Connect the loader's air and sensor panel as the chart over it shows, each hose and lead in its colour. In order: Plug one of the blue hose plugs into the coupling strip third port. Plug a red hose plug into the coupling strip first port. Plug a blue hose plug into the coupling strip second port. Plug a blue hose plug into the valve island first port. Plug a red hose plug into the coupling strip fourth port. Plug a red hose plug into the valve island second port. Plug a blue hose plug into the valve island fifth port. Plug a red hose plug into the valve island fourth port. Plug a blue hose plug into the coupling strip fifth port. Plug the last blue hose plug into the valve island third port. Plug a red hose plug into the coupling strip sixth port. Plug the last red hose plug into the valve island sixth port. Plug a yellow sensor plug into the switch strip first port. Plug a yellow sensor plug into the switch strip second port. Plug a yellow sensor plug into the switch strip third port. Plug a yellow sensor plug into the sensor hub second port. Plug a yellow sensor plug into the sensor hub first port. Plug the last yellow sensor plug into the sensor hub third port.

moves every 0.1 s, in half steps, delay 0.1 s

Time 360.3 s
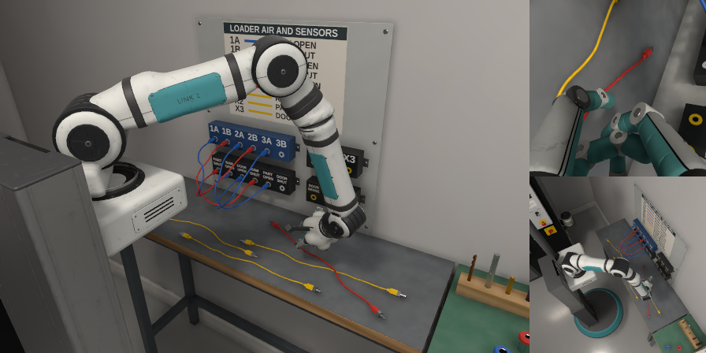C527 R520673498468568566576477561028t500481646i486504620m515522608r488516647l520507592e501536447

R450508580500494500500
R455514574
R462516565500496500500
R471512546
R482506528502498500500
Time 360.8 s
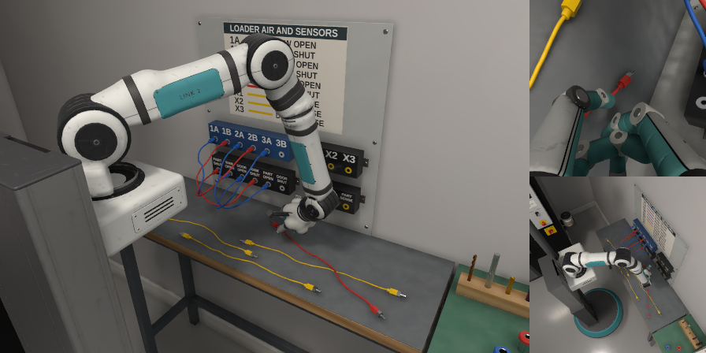C527 R508677518465569563573478565028t500481646i486504620m515522608r488516647l520507592e496539462

R492502511
R498500502
hold
hold
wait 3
R501498496
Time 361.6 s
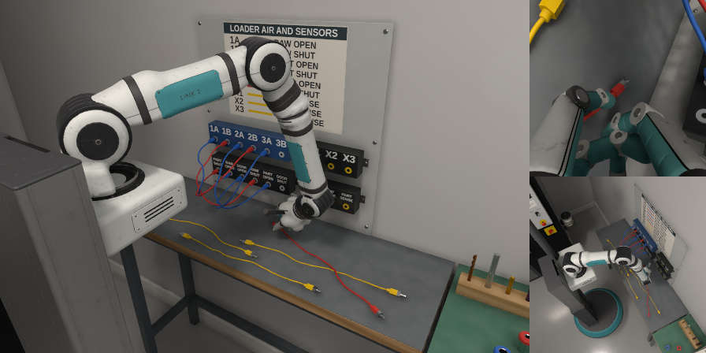C527 R507678521464568564573477565028t500481646i486504620m515522608r488516647l520507592e495540463

hold
hold
hold
Rt500504500r504495500
hold
hold
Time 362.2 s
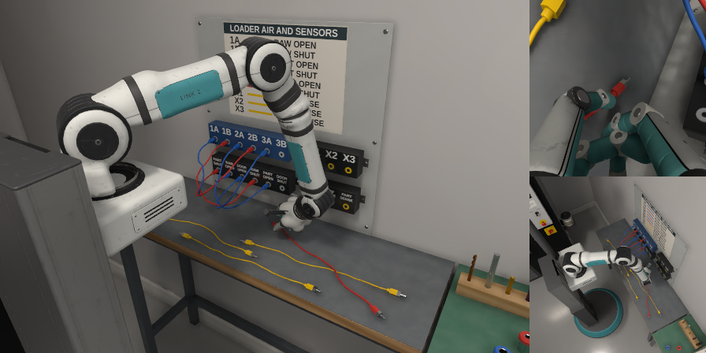C527 R507678521464568564573477565024t500484646i486504620m515522608r490513647l520507592e496540462

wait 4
Rt500501499
hold
hold
R493508507
R487518516500498498500
R485522520503498496500
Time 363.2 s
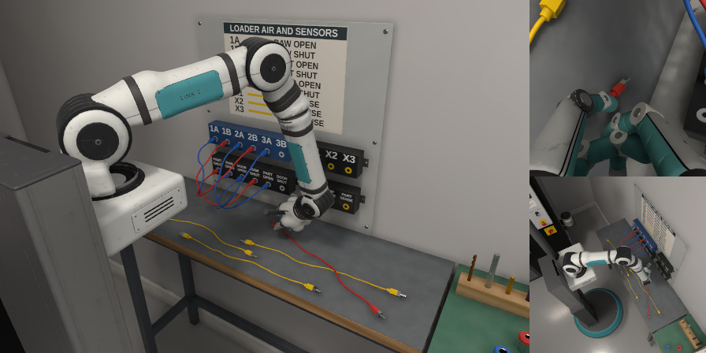C527 R506679522464568564572477565020t500486645i486504620m515522608r492511647l520507592e495542464

R487518518503500496500
R491510509
hold
hold
R500498498
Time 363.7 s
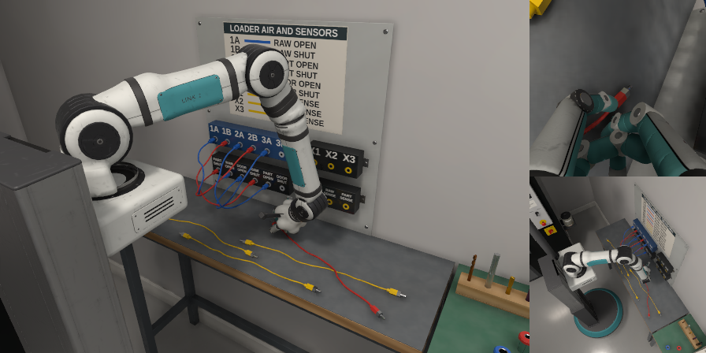C527 R504682525465568564572475565020t500486645i486504620m515522608r492511647l520507592e495544466

R500500500
R497506504
R495512505500498498500
R495510505
R495504505500500500500
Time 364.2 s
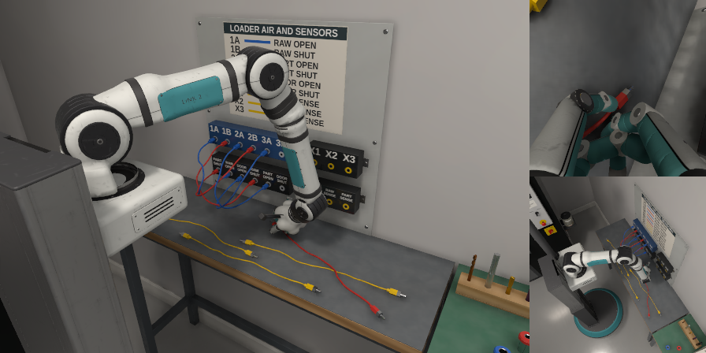C527 R504685526465568564571475566020t500486645i486504620m515522608r492511647l520507592e494547467

R495500503
hold
hold
hold
Rt500508500r505493499
hold
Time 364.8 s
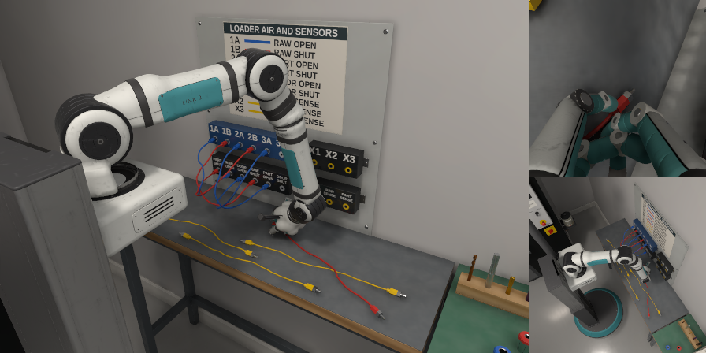C527 R503685527465568564571475566018t500488645i486504620m515522608r493510647l520507592e494547468

Rt500506500r504494498
Rt500509497r505491496
Rt500514492r507488493
Rt500515490r508485491
Rt500512492r507484490
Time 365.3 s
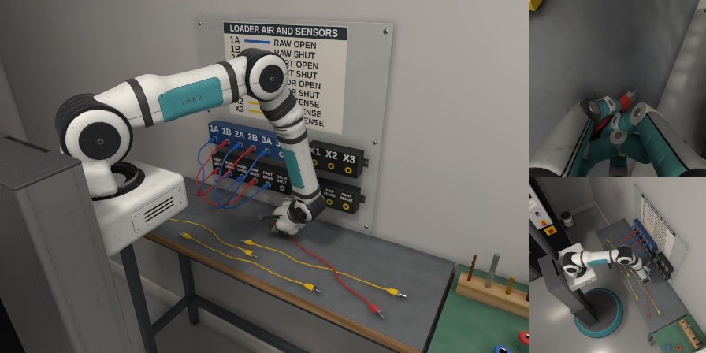C527 R503685527465568564571475566014t500494646i486504620m515522608r495510648l520507592e494547468

Rt500509493r506483490
Rt500507494
hold
hold
R498492498500502500500
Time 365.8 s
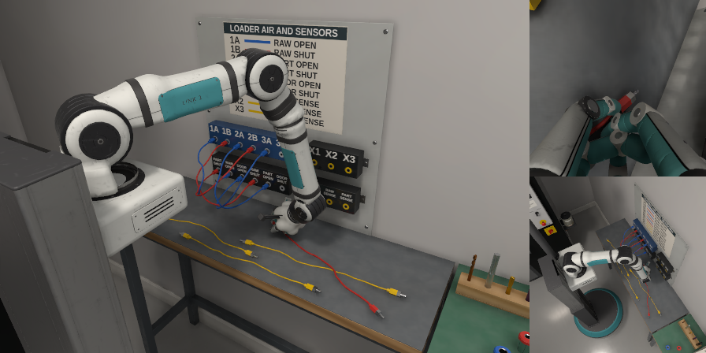C527 R503685527465568564571475566014t500492646i486504620m515522608r495508648l520507592e494547468

R497482495500504502500
R495472493497510506500
R491468491493518509500
R489470490490524511500
R485476490490528515500
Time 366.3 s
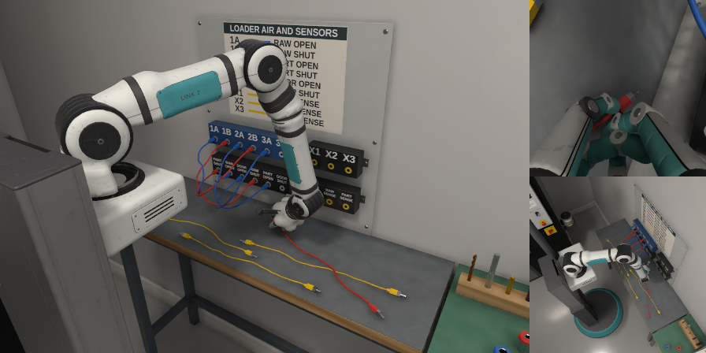C527 R502679526469569565579481558014t500491646i486504620m515522608r494507648l520507592e493538467

R485478490491530517500
R487478490491530517500
R489478492491530517500
R489478494493532519500
R491478495495534518500
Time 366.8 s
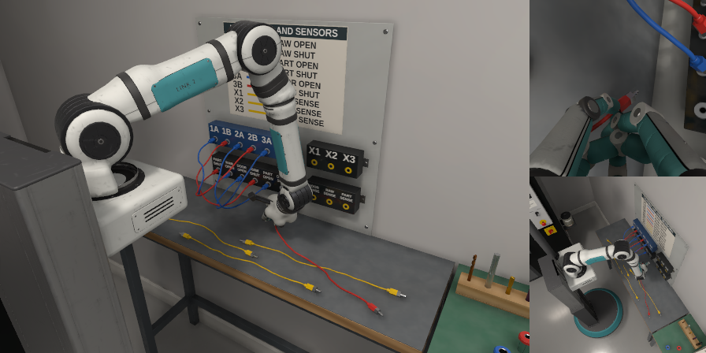C527 R499673524477571567594499534014t500491646i486504620m515522608r494507648l520507592e490530467

R492476497496532516500
R492476499497532518500
R492476499499534518500
R492478499500534516500
R493476503500532516500
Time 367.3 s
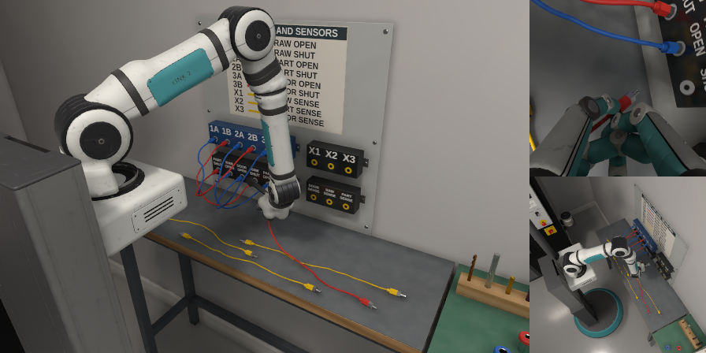C527 R497667523487570571599516502014t500491646i486504620m515522608r494507648l520507592e487524467

R493474507502534514500
R496470512502534512500
R498472516503532510500
R501474520503530508500
R506482525501522504500
